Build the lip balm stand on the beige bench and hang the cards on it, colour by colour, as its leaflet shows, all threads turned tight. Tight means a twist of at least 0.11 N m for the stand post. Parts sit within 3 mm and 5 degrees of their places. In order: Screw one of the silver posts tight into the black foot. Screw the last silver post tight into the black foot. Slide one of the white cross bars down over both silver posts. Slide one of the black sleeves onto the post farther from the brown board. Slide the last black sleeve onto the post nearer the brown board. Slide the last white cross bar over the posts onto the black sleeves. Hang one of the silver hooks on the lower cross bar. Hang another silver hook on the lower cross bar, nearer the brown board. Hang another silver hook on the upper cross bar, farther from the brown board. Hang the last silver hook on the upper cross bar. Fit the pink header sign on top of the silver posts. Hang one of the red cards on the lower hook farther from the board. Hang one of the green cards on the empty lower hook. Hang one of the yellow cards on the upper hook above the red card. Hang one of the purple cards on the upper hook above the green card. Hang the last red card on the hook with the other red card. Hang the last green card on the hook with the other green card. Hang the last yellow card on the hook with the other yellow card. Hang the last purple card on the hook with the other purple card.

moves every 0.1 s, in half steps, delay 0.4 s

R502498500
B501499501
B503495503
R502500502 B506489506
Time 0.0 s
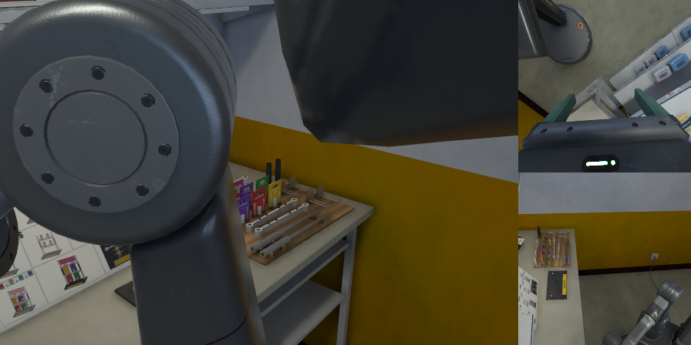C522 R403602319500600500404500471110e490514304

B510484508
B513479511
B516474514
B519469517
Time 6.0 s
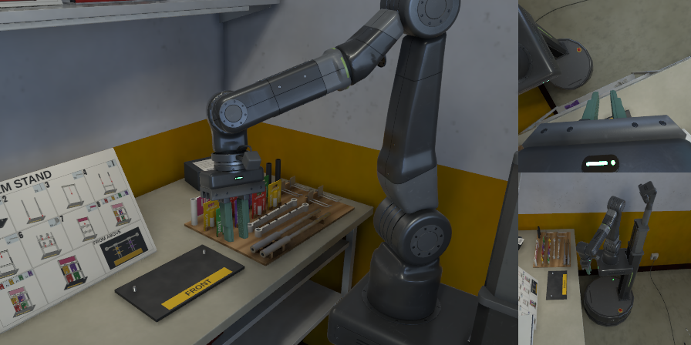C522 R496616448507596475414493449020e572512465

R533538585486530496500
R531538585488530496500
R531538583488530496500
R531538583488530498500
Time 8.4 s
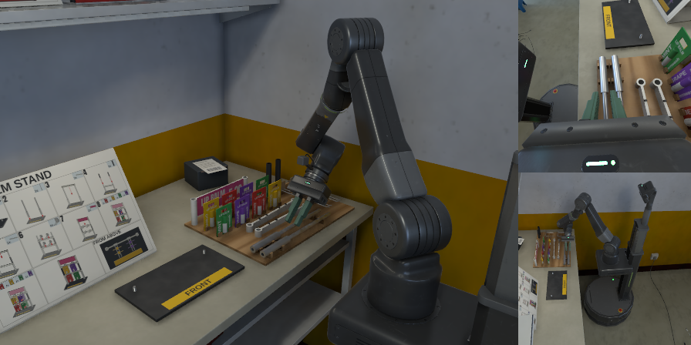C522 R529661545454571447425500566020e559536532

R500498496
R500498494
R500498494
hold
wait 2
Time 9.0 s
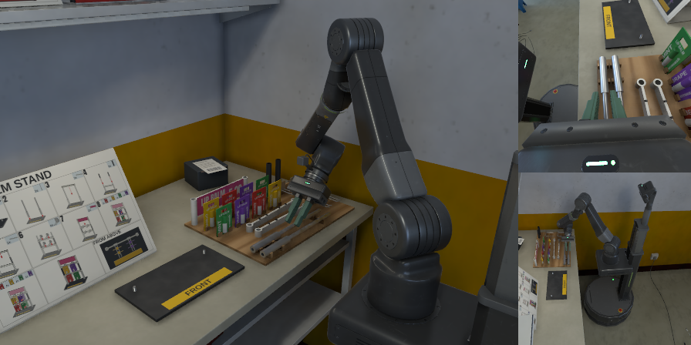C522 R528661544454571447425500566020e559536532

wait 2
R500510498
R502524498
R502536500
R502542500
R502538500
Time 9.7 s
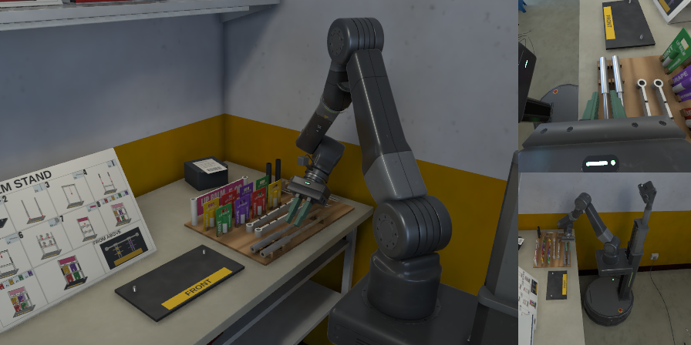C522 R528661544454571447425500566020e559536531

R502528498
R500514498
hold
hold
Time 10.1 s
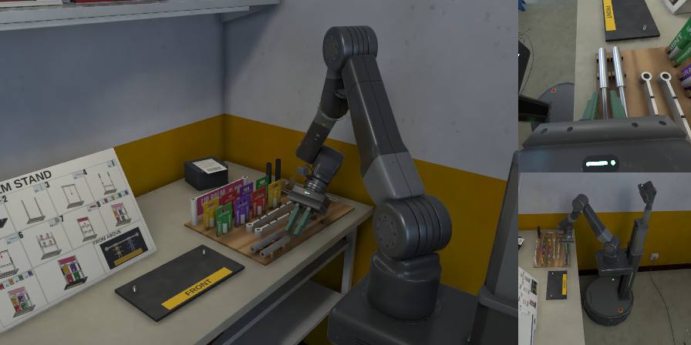C522 R529669544454571446425501566020e557541537

R502498496502500500480
hold
R500498498
hold
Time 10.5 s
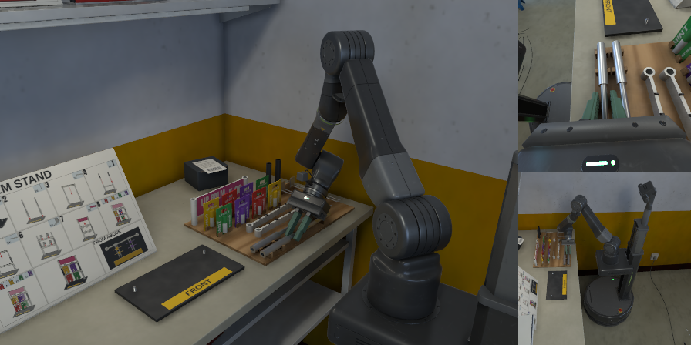C522 R529672544454571446425500566020e556544540

hold
hold
R500486498
R500472498
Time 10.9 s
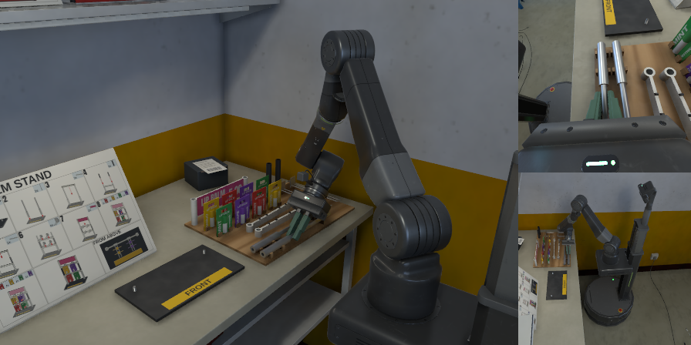C522 R529672544454571447425500566011e557543539

R496450494504498500500
R492434492508494500500
R484436489518488499500
R474448485526482497500
R467458483530482495500
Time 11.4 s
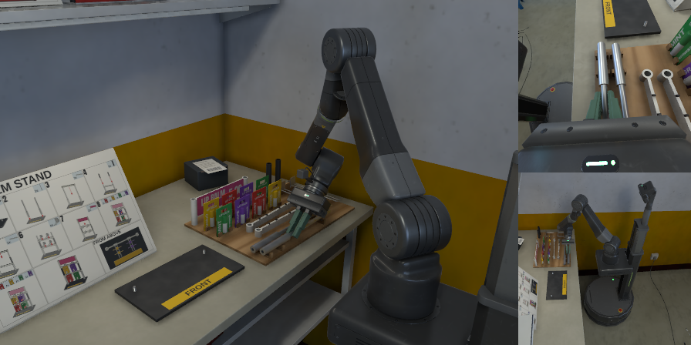C522 R529669544454571447425500566011e557541537

R463466481530482495500
R455472475530480497500
R447474472530480497500
R439478468530482497500
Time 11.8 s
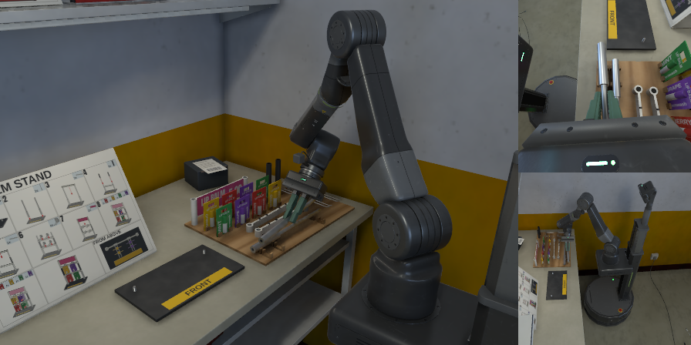C522 R525656542459578453419493558011e558530522

R435480466530480497500
R431482464528480497500
R427482464528482497500
R425482462530482497500
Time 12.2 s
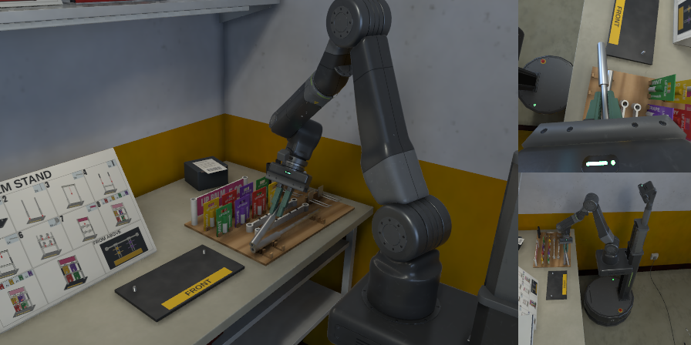C522 R515650538468589467411484543011e555522505

R423484460530480497500
R423486460530480497500
R425486460530482497500
R427486458530482499500
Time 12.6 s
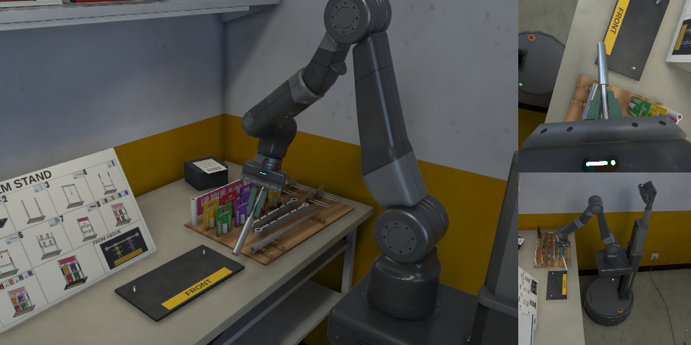C522 R500646530475595484406479525011e552519492

R427488458530480499500
R429490458530480499500
R431488456530482499500
R433490456530482499500
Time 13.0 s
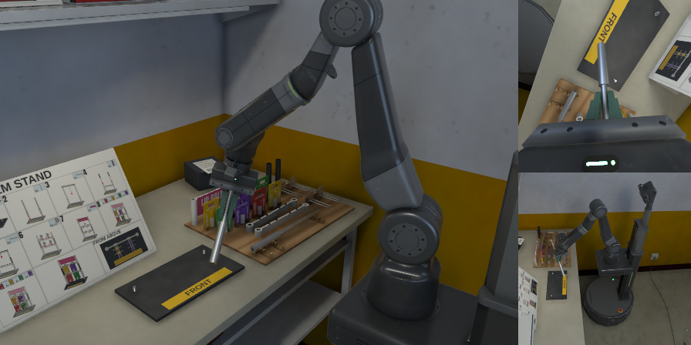C522 R482643521478598504403478506011e547519482

R433490456530480501500
R433490456530480501500
R435488454530480501500
R437490454530480501500
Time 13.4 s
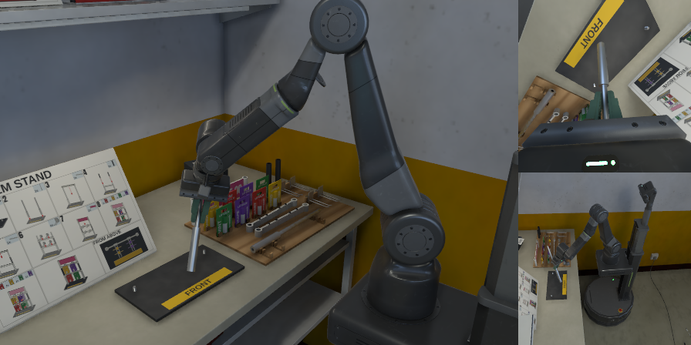C522 R466641511478595523403481486011e540521474

R437490454530482501500
R439492454530482501500
R443492456528482501500
R455492465524484501500
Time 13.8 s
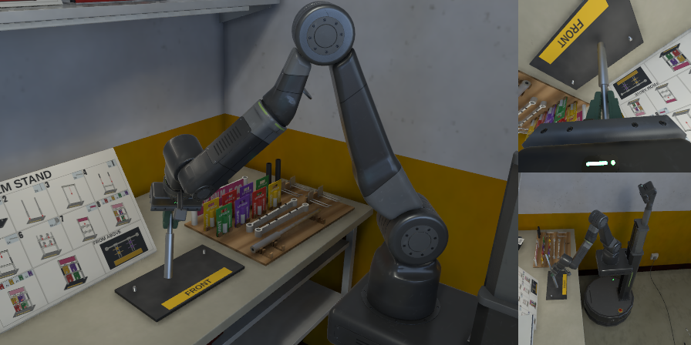C522 R451639501474587541406487468011e531525466

R469494473516488501500
R483496483510494500500
R494496494
R500496500502498502500
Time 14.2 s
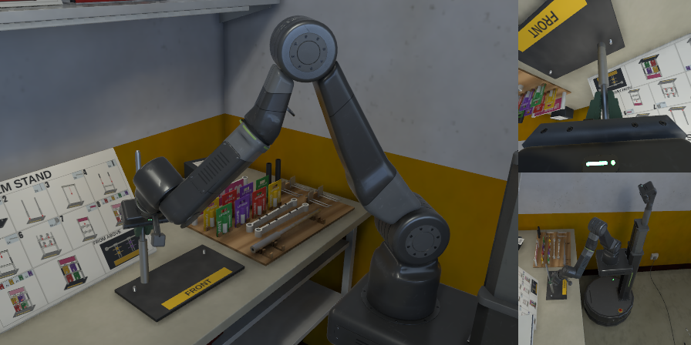C522 R437638491467576556412496453011e523530459

hold
R504498500500500500500
hold
hold
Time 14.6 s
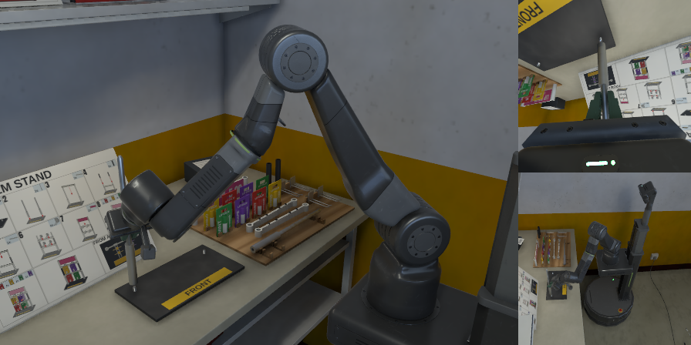C522 R432637487464571560414500448011e519533456

hold
hold
R504498502
hold
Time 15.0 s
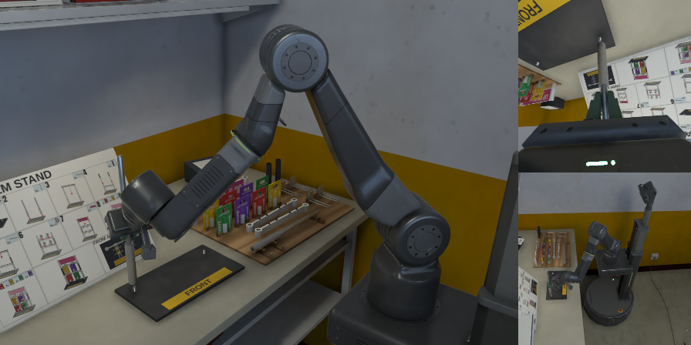C522 R432637487463571560415500448011e519533456

R504496502
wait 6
R504504500
R504508498
R504508500
R502506500
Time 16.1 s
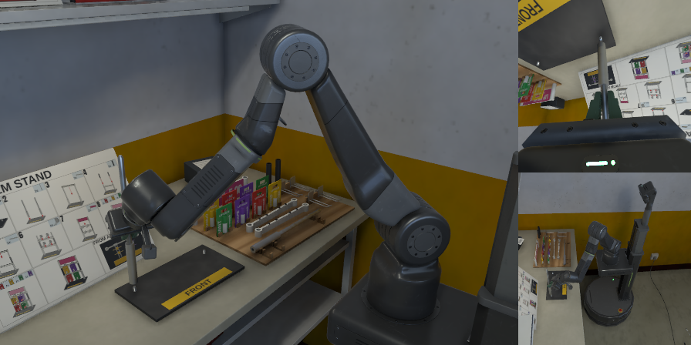C522 R432637487463571560415500448011e520533456

R502506500
R502506500
R504506500
R504506500
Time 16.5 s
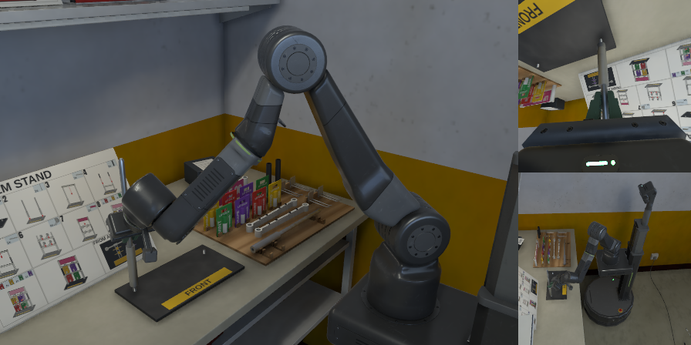C522 R433639487463571560415500448011e519533456

R502506500
R502504500
hold
R502502502
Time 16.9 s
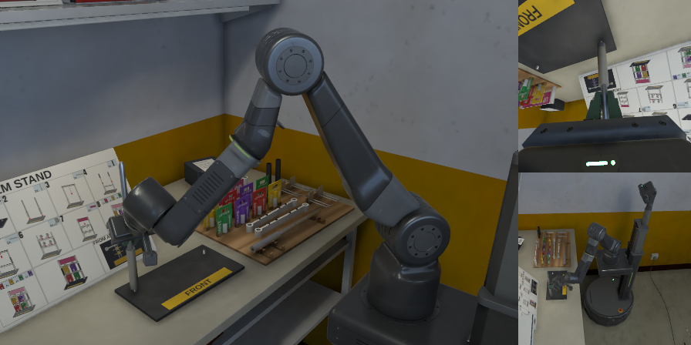C522 R433641487463571560415500448011e518534456

hold
hold
R502502502500500500513
hold
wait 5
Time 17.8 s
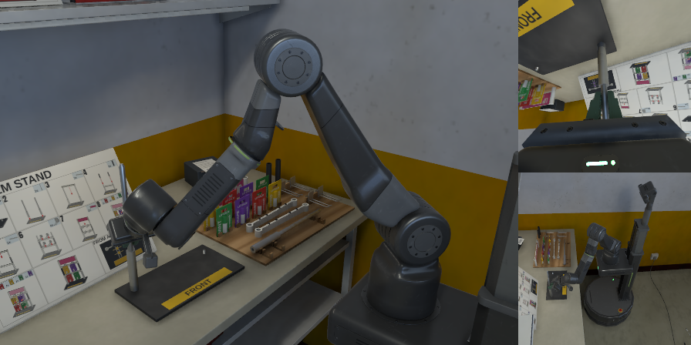C522 R433642487463571560415500448011e517535456

hold
R502486500
R502472500
R504450500
R504430500
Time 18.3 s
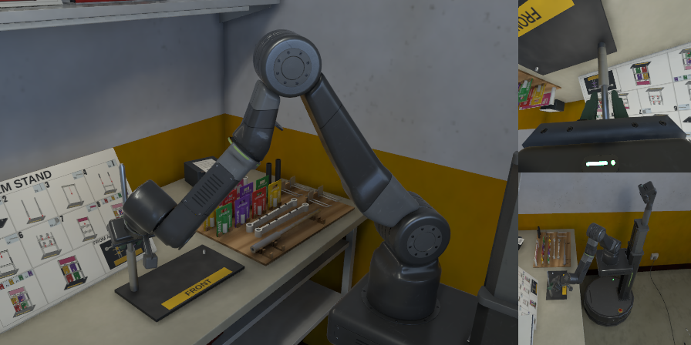C522 R433642487463571560415500448024e517535456

R504412500
R502406500496500498500
R502414500488500494500
R502428500480500487500
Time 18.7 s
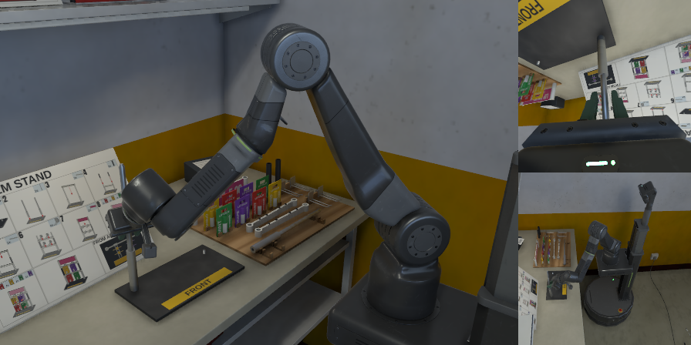C522 R433635487463571560415500448024e520532456

R502454500477500483500
R502480500473500483500
R504492500471502483500
R504492500471502483500
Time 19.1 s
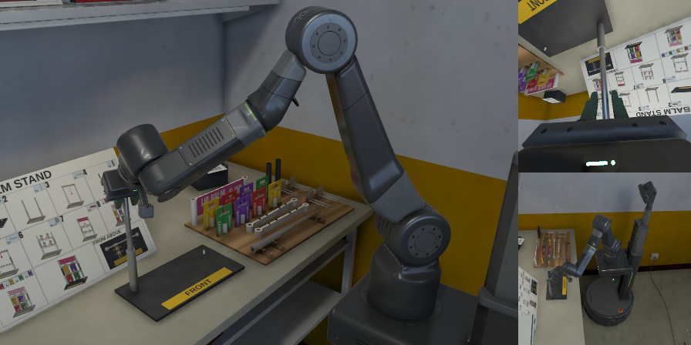C522 R433616487465575556415500448024e531526458

R504492498471500483500
R504492498471500483500
R504490498471500481500
R504490498471500481500
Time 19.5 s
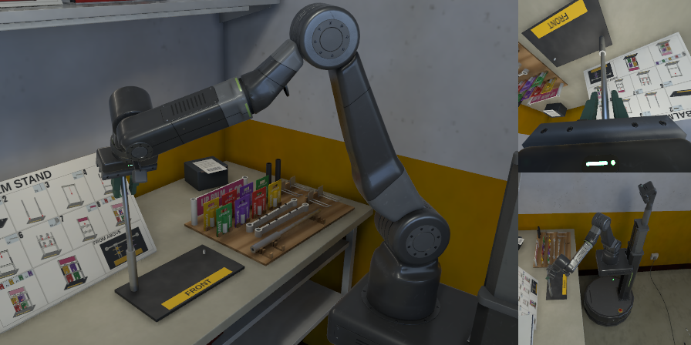C522 R433611487477589538415500448024e532524460

R504490498473500483500
R504490498476500487500
R504492500482500489500
R504494500488494494500
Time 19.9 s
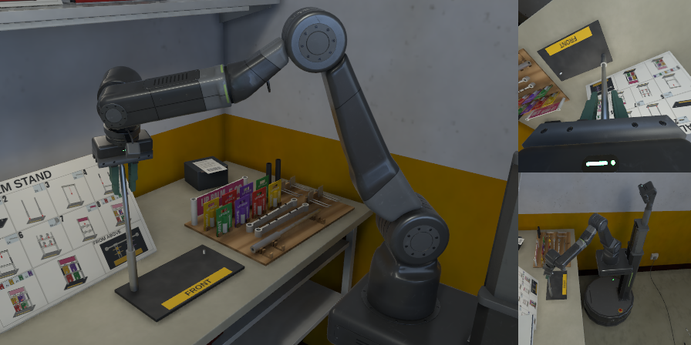C522 R433609486490598517415500448024e528526464

R504498500494460496500
R504498500498426498500
R502498500500412500500
R502498500500414502500
